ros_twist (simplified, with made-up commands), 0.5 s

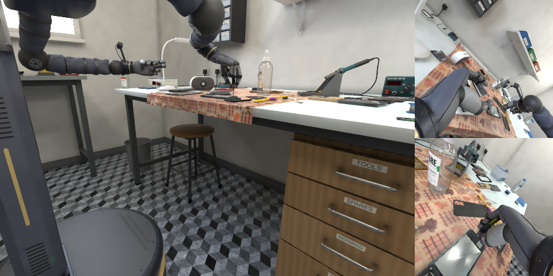R 596 -130 816, 16 -10 -98, 46 -87 17, 3, tips 17 37 124, 24 56 126, 6 53 125, -10 43 57, -22 42 51. L 470 231 905, 29 -96 0, -96 -29 0, 35, tips 15 -22 124, 24 -72 125, 6 -72 125, -10 -40 66, -22 -39 59. Base. Camera -69 -724 856, 63 72 -29, 75 -66 0

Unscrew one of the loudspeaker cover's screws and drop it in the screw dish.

right_twist: {linear: {x: 0.001, y: 0.002, z: 0.009}, angular: {x: 0.00, y: 0.00, z: 0.00}}
right_gripper: {position: 0.000}
right_thumb: {thumb_x: -0.002, thumb_y: -0.014, thumb_z: 0.005}
right_index: {index_x: 0.001, index_y: 0.009, index_z: 0.004}
right_middle: {middle_x: 0.000, middle_y: 0.005, middle_z: 0.003}
right_ring: {ring_x: 0.000, ring_y: 0.000, ring_z: 0.002}
right_little: {little_x: -0.001, little_y: -0.001, little_z: 0.002}
left_twist: {linear: {x: 0.000, y: 0.000, z: 0.000}, angular: {x: 0.00, y: 0.00, z: 0.00}}
left_gripper: {position: 0.035}
left_thumb: {thumb_x: 0.000, thumb_y: 0.000, thumb_z: 0.000}
left_index: {index_x: 0.000, index_y: 0.000, index_z: 0.000}
left_middle: {middle_x: 0.000, middle_y: 0.000, middle_z: 0.000}
left_ring: {ring_x: 0.000, ring_y: 0.000, ring_z: 0.000}
left_little: {little_x: 0.000, little_y: 0.000, little_z: 0.000}
cmd_vel: {linear: {x: 0.000, y: 0.000}, angular: {z: 0.000}}
